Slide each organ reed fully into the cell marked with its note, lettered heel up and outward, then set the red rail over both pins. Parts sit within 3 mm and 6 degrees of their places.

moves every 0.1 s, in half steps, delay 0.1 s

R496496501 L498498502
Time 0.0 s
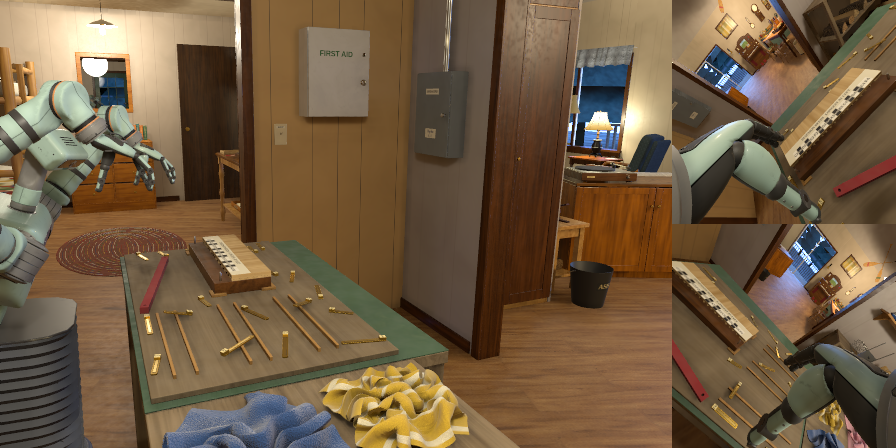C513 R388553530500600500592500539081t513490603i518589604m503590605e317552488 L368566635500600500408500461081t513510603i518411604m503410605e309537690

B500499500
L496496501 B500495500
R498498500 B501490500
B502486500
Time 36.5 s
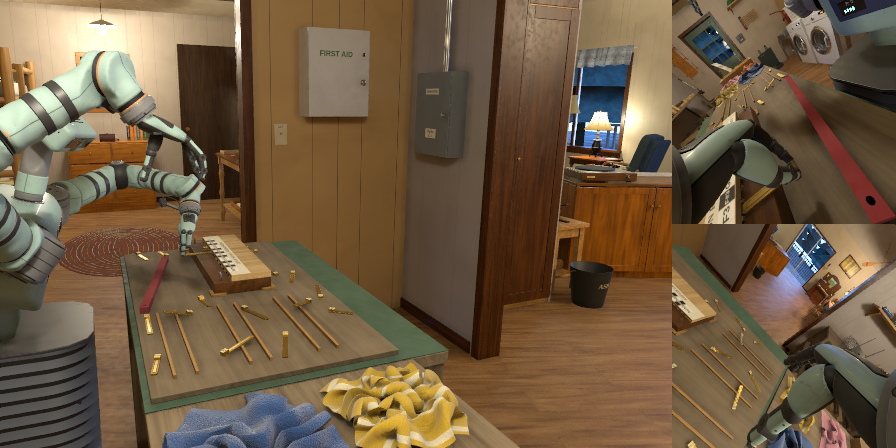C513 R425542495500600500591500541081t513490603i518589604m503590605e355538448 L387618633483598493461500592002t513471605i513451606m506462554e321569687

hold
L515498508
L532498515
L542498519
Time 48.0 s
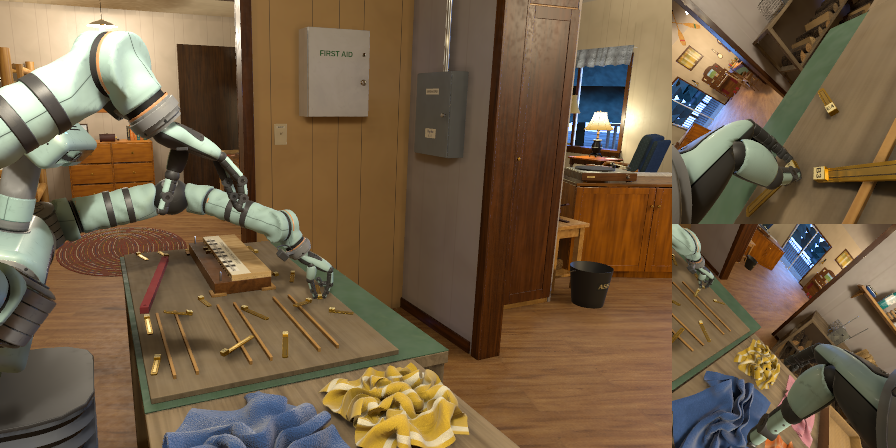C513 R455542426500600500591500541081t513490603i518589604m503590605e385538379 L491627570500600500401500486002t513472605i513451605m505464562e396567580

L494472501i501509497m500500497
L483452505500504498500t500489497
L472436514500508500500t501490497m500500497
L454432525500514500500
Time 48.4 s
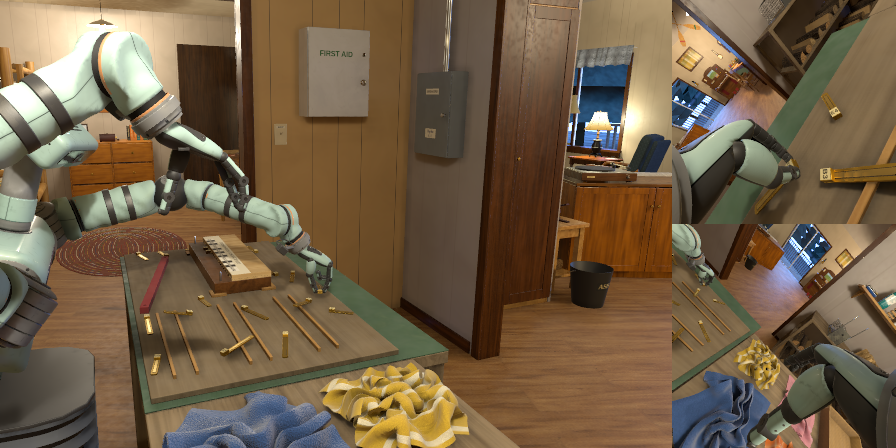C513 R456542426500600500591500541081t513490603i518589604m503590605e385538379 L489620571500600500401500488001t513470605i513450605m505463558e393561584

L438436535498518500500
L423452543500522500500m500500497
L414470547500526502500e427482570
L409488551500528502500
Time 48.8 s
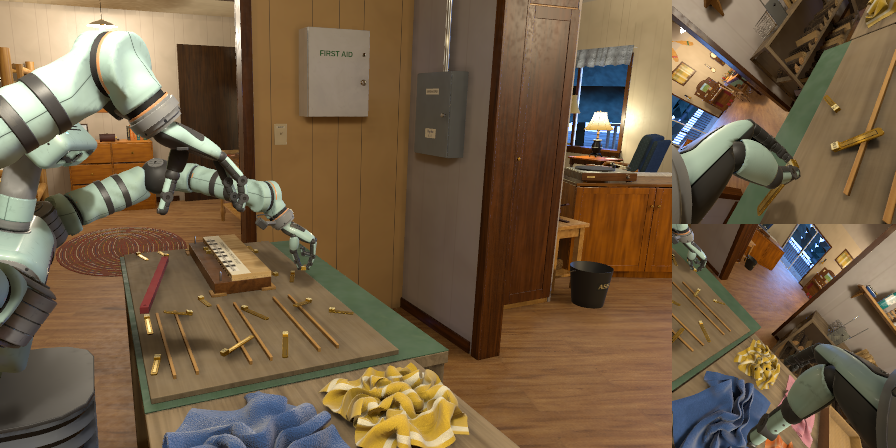C513 R456542426500600500591500541081t513490603i518589604m503590605e385538379 L478609577501600500400501500001t513470605i513450605m505463556e383555595

L410498549500528502500
L421504542498524502500m500499499
L440502533498518502500
L467500517500510502500
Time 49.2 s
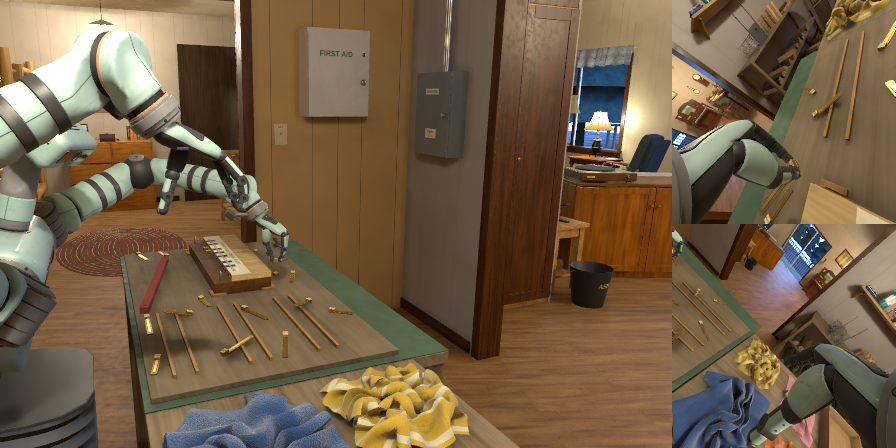C513 R455542426500600500591500541081t513490603i518589604m503590605e385538379 L458609588501600500402501521001t513470605i513450605m505463554e363556610

L487500506
hold
hold
R496496499 L498494500
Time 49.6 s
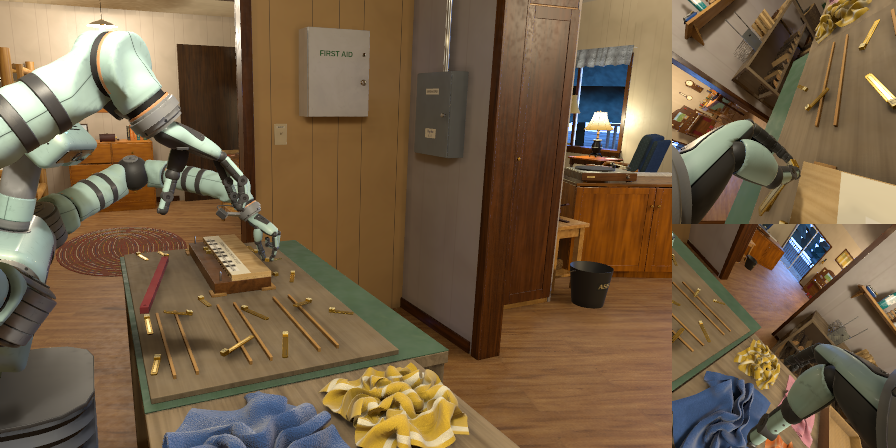C513 R456542426500600500591500541081t513490603i518589604m503590605e385538379 L456609590500600500403500524001t513470605i513450605m505462553e362557611

R492484499e491480503 L496480497e502510502
R490464497500500498500e483456504 L496462497500500498500e499514504
R490450498e486442502 L494448499e498510500
R492448499e494440501 L494448499e503506496
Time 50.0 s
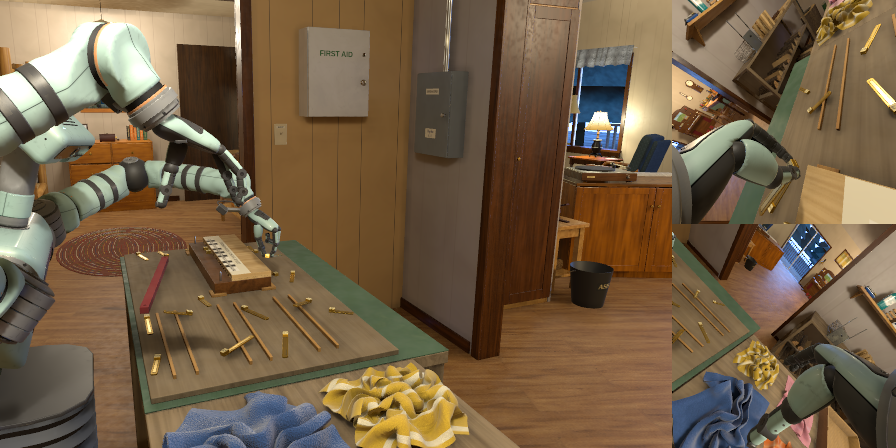C513 R455537426500600500591499541081t513490603i518589604m503590605e381530380 L456603590501600500403501524001t513470605i513450605m505462553e361558611

R498454500e500442502 L498456502e505504491
R506466501e502450498 L502470502e508506489
R508482503e505462495 Le508514489
R504496503500500502500 L502500500
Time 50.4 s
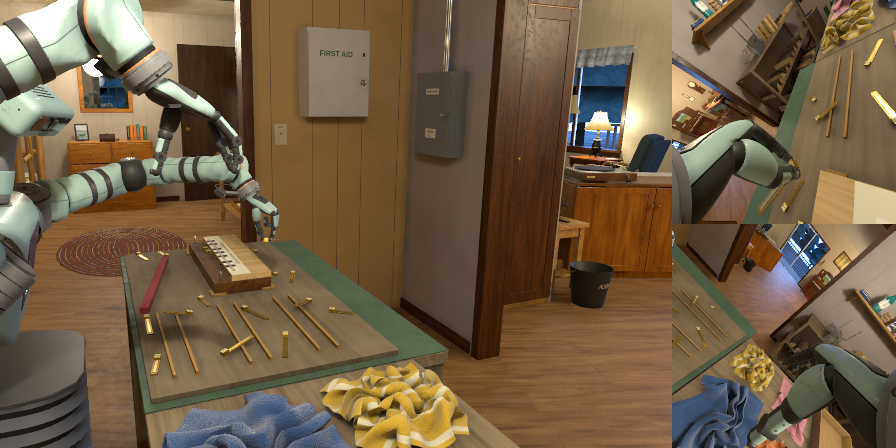C513 R455528426500600500591500541081t513490603i518589604m503590605e381519379 L455594590501600500403501524001t513470605i513450605m505462553e361559610

R500500502 L500502500500500500500e507516497
hold
hold
hold
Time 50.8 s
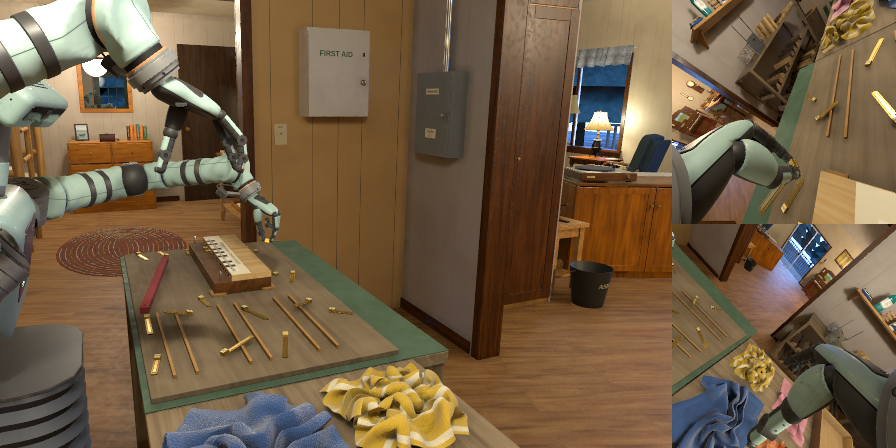C513 R456528426499600500591501541081t513490603i518589604m503590605e381519379 L456596590500600500403500524001t513470605i513450605m505462553e362561609

B500503500
B501514499
B503527498
B504532497
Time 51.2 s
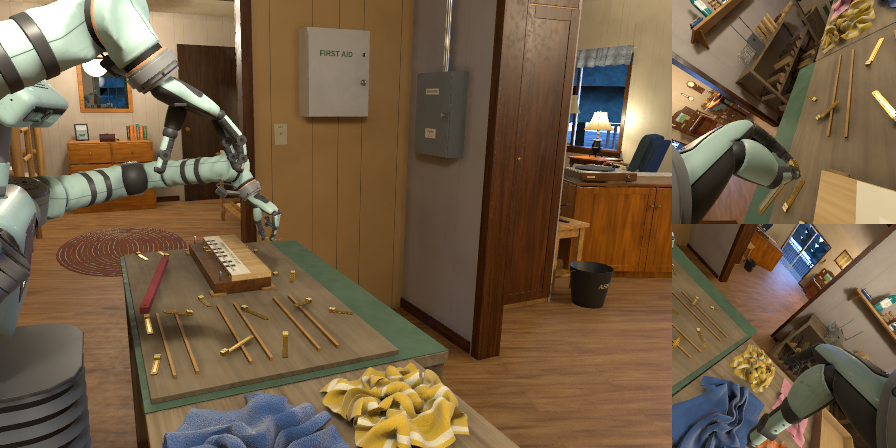C513 R455529426499600501591500541081t513490603i518589604m503590605e380519382 L456595590500600501403500524001t513470605i513450605m505462553e361561612

B503525498
hold
hold
L504488474
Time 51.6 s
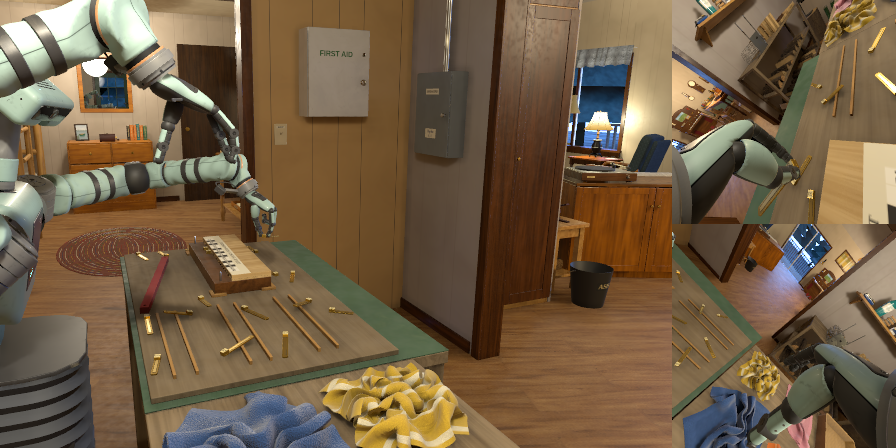C513 R450527441500600499592501540081t513490603i518589604m503590605e377519391 L452596604501600499403501525001t513470605i513450605m505462553e359561621

hold
hold
hold
hold
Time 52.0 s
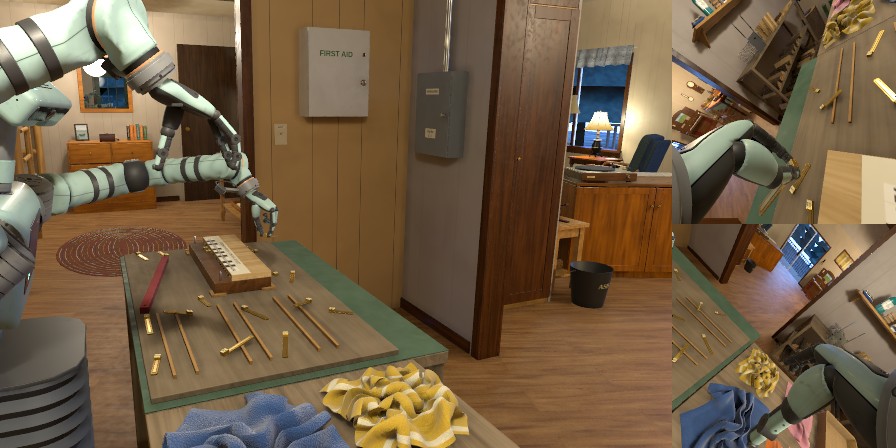C513 R452529435499600501592500540081t513490603i518589604m503590605e377519391 L453595599500600500403500525001t513470605i513450605m505462553e359561621

hold
hold
hold
L472490514500508500500t500491497i502511496m500500499
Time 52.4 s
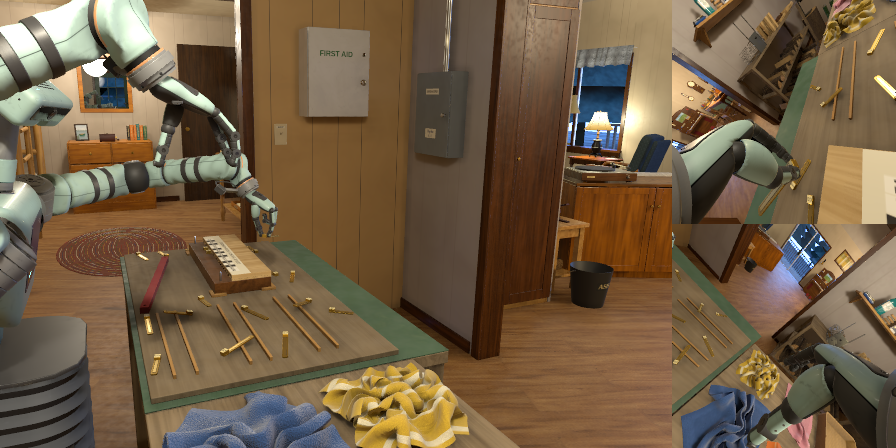C513 R451528437499600500592500540081t513490603i518589604m503590605e377519391 L453595601500600500403500525001t513470605i513450605m505462553e359561621

L444486534498518500500
L420482548498526502500
L402480558498530502500
L394482561498534502500
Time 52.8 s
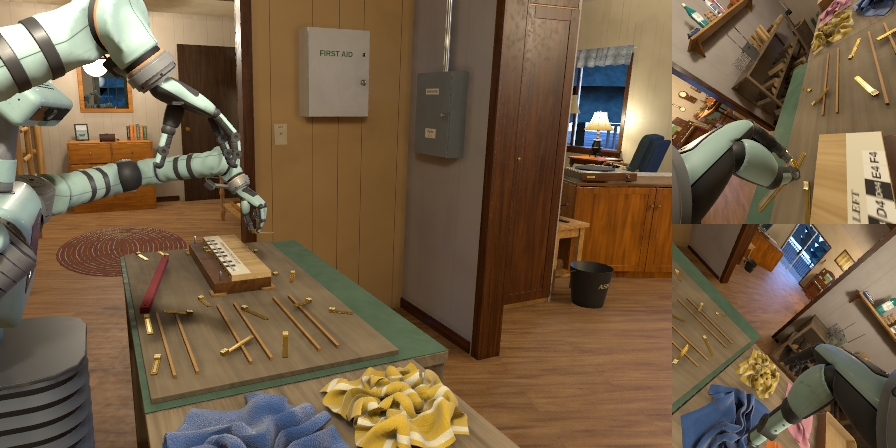C513 R452528437499600500592500540081t513490603i518589604m503590605e377519391 L443593607500600500407500536001t512471605i513451605m505462552e350561625

L394486561498534502500
L394490561497534504500
L393494563497536504500
L393498563497536504500
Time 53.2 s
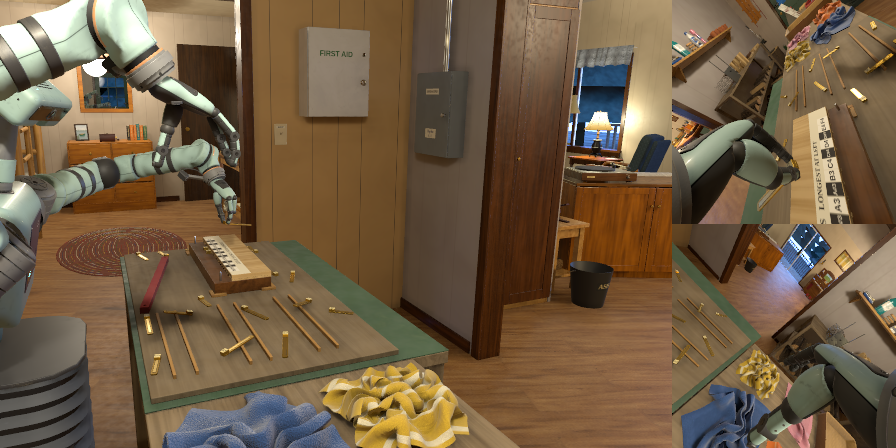C513 R451528437499600500592500540081t513490603i518589604m503590605e377519391 L417590621499600498420500560001t512471605i514451605m505462552e327559631

L394502561497534504500
L405506554498530502500
L418510546500528502500e468506497
L423520543499528504500t502489497e479544503
